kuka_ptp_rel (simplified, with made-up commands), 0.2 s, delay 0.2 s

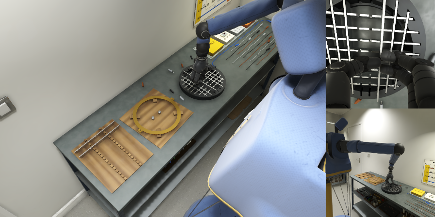R joints 93 64 -119 110 -67 -6 46, 613 -470 56, -4 0 -100, 4 100 0, 0, tips 0 -11 159, 15 9 161, -15 9 160. Torso joints 797. Camera 45 555 1233, 40 -47 -79, -76 -65 0

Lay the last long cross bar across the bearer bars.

PTP_REL {A1 -0.29, A2 0.43, A3 0.00, A4 0.58, A5 0.82, A6 -1.20, A7 0.01}
